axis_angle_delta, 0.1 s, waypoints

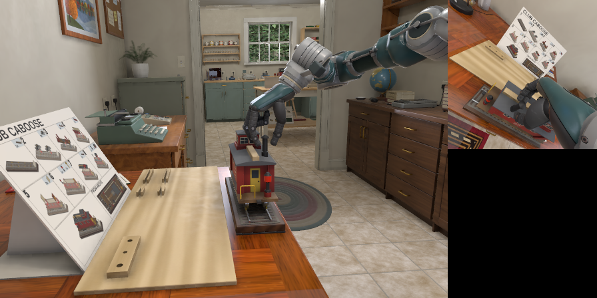R 440 -272 188, 4 -1 -100, 97 -23 4, 24, tips 15 27 125, 23 66 125, 7 66 125, -10 41 62, -21 39 56. Base. Camera 768 464 358, -28 -93 -23, -95 30 -3

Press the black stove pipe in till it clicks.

position: 0.0 0.0 0.0; gripper: 2.4; thumb: 0.0 0.0 0.0; index: 0.0 0.1 0.0; ring: 0.0 0.1 0.2; little: 0.0 0.0 0.2
base: -0.1 0.0 0.0
